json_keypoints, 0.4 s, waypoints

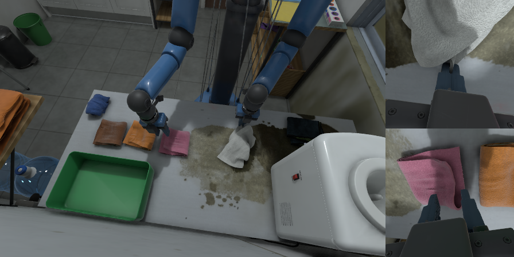R 505 -286 840, 0 22 -97, 1 -97 -22, 36. L 370 70 785, 0 0 -100, 1 -100 0, 3. Base. Camera 824 -121 1540, -45 -5 -89, -15 99 2
{"right": {"points": [505.3, -312.8, 957.2, 505.0, -258.4, 846.5, 505.5, -313.4, 833.9]}, "left": {"points": [369.7, 69.6, 905.3, 369.6, 58.0, 785.3, 369.5, 81.2, 785.3]}, "base": [0.0, 0.0, 0.000]}

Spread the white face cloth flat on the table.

{"right": {"points": [505.3, -313.0, 957.2, 505.0, -258.4, 846.6, 505.5, -313.4, 833.9]}, "left": {"points": [366.6, 69.6, 898.7, 366.4, 59.7, 778.7, 366.4, 79.7, 778.7]}, "base": [0.0, 0.1, 0.000]}
